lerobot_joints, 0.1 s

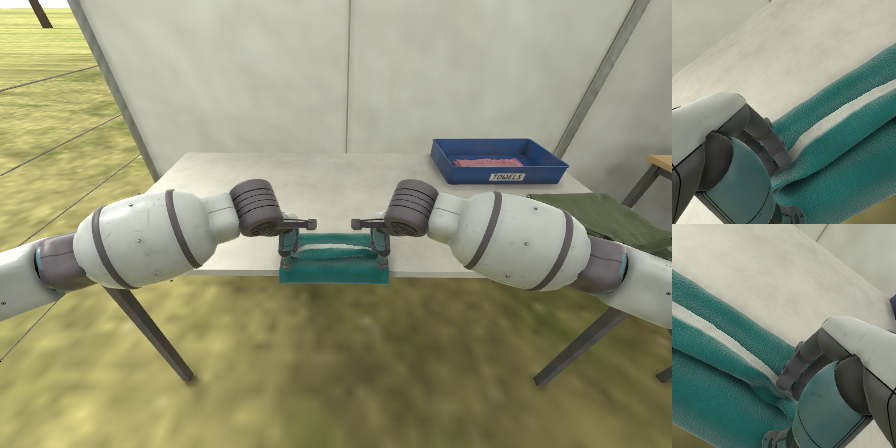R joints 95 44 -74 112 41 -80 67, 744 -115 39, -4 0 -100, 100 -1 -4, 46, tips 21 25 153, 30 92 154, 6 91 154. L joints 97 45 -77 112 42 -78 67, 742 124 39, -5 0 -100, -100 0 5, 46, tips 21 -25 153, 30 -91 154, 6 -92 154. Torso joints 394. Base. Head 0 39. Camera 235 0 555, 78 0 -63, 0 -100 0
{"right_j1.pos": 94.9, "right_j2.pos": 44.1, "right_j3.pos": -74.3, "right_j4.pos": 111.7, "right_j5.pos": 40.9, "right_j6.pos": -79.6, "right_j7.pos": 66.5, "right_grip.pos": 39, "right_thumb_x.pos": 21.4, "right_thumb_y.pos": 24.7, "right_thumb_z.pos": 152.9, "right_index_x.pos": 30.4, "right_index_y.pos": 91.7, "right_index_z.pos": 154.5, "right_middle_x.pos": 5.8, "right_middle_y.pos": 91.3, "right_middle_z.pos": 154.4, "left_j1.pos": 96.7, "left_j2.pos": 45.4, "left_j3.pos": -76.6, "left_j4.pos": 111.9, "left_j5.pos": 42.2, "left_j6.pos": -78.2, "left_j7.pos": 66.9, "left_grip.pos": 39, "left_thumb_x.pos": 21.0, "left_thumb_y.pos": -24.8, "left_thumb_z.pos": 153.2, "left_index_x.pos": 29.9, "left_index_y.pos": -91.1, "left_index_z.pos": 154.5, "left_middle_x.pos": 5.5, "left_middle_y.pos": -91.6, "left_middle_z.pos": 154.4, "t1.pos": 393.5, "forward.pos": 0.0, "left.pos": 0.0, "turn_left.pos": 0.0, "pan.pos": 0.1, "tilt.pos": 39.0}

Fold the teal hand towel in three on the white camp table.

{"right_j1.pos": 94.9, "right_j2.pos": 44.5, "right_j3.pos": -74.6, "right_j4.pos": 112.8, "right_j5.pos": 40.8, "right_j6.pos": -79.9, "right_j7.pos": 67.1, "right_grip.pos": 39, "right_thumb_x.pos": 21.8, "right_thumb_y.pos": 24.9, "right_thumb_z.pos": 152.9, "right_index_x.pos": 30.4, "right_index_y.pos": 90.5, "right_index_z.pos": 154.4, "right_middle_x.pos": 5.8, "right_middle_y.pos": 91.1, "right_middle_z.pos": 154.5, "left_j1.pos": 96.7, "left_j2.pos": 45.8, "left_j3.pos": -76.8, "left_j4.pos": 113.1, "left_j5.pos": 42.1, "left_j6.pos": -78.6, "left_j7.pos": 67.5, "left_grip.pos": 39, "left_thumb_x.pos": 21.2, "left_thumb_y.pos": -24.5, "left_thumb_z.pos": 153.2, "left_index_x.pos": 29.9, "left_index_y.pos": -91.1, "left_index_z.pos": 154.5, "left_middle_x.pos": 5.5, "left_middle_y.pos": -91.6, "left_middle_z.pos": 154.4, "t1.pos": 393.3, "forward.pos": 0.0, "left.pos": 0.1, "turn_left.pos": 0.0, "pan.pos": 0.1, "tilt.pos": 39.0}
